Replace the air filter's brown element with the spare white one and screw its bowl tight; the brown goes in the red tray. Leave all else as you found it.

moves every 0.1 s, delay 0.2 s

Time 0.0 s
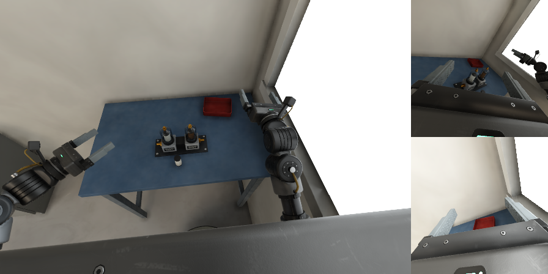C556 R546610370488507599597520511110e565644249 L415618328564507577576476439110e377625214

hold
B500500505
B500500516
B500500533
R498500500 L499500499 B500500548
L498500498 B500500561
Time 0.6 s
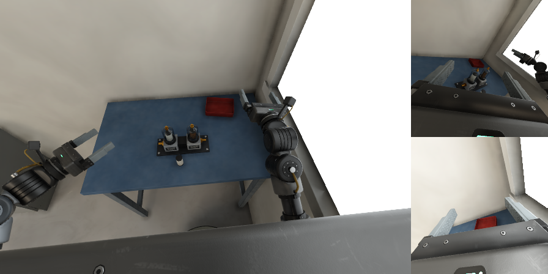C556 R546610370488507599597520511110e565644249 L415618328564507577576476439110e377625214

B500500570
R499499500 L499500499 B500500573
B500500574
B500500570
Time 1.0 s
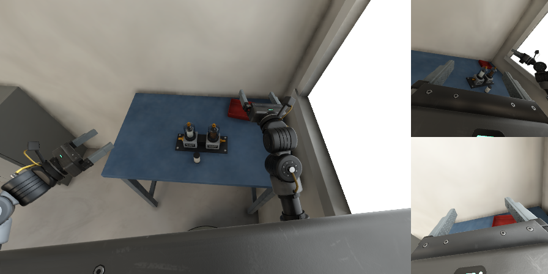C556 R545610370488507599597520511110e566644247 L415618328564507577576475439110e377625217

B500500561
B500500549
B500500534
R502500500 B500500518
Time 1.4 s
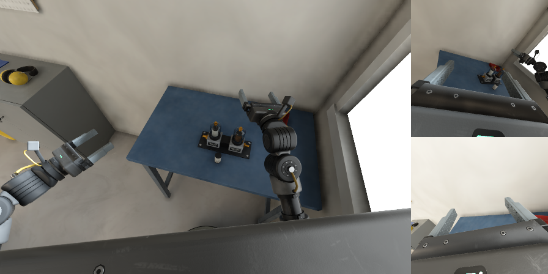C556 R545610370488507599597520511110e565644249 L415618328564507577576475439110e378625213

L502500501
R503500499
L502500501
hold
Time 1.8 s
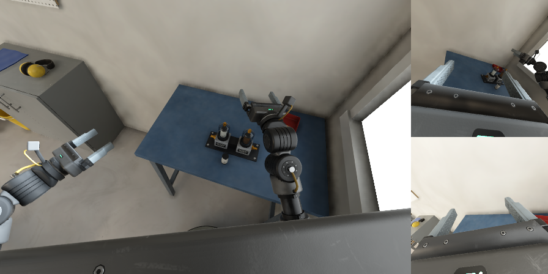C556 R545610370488507599597520511110e565644249 L415618328564507577576476439110e377625213

hold
hold
hold
R491495500501497502466
R480489500501494505500
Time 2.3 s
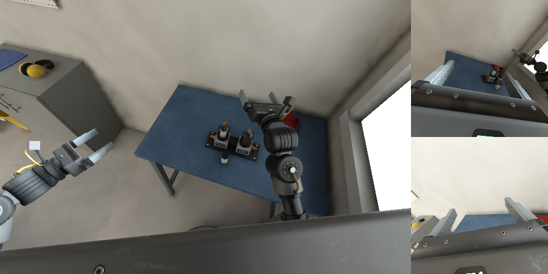C556 R546610370488507599597520511110e566644249 L415618328564507577576476439110e378625214

R466481500502490509500
R455475499503487511500
R448472498504485513500
R445470497504484514500
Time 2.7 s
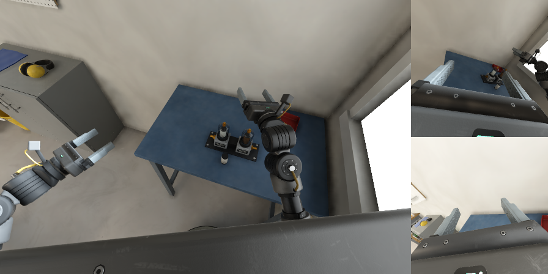C556 R537605370479504598594527519079e566643253 L415618328564507577576476439110e377625214

R445471496503483514500
R446472495503483514500
R447473493503482513500
R446474491501482512500e491494524
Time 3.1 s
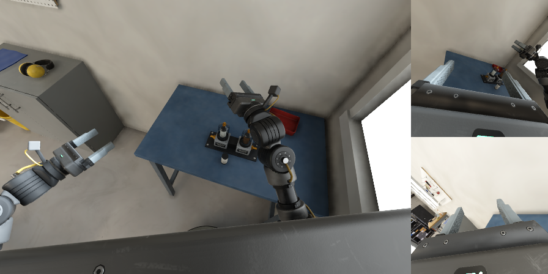C556 R519595369462495592584540537076e565642260 L415618328564507577576476439110e377625214

R446476488499481510500e491492527
R446479485496480508500e492490529
R447482482495479507500e497489530
R450485479495479507500
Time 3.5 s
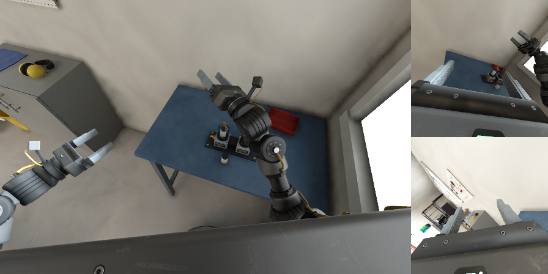C556 R496584366441485579563552557076e561639272 L415618328564507577576476439110e377625214

R454489477495480507500
R456493475494480507500
R458497473492480504500
R461501473490481501500
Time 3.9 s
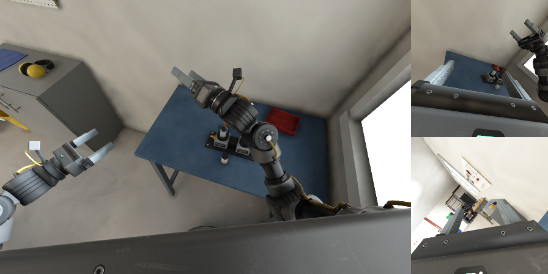C556 R479579359425484565544560566076e560636279 L415618328564507577576476439110e377625214

R465506473488482498500
R468510472487482496500
R472513473487483496500
R476515473487483496500
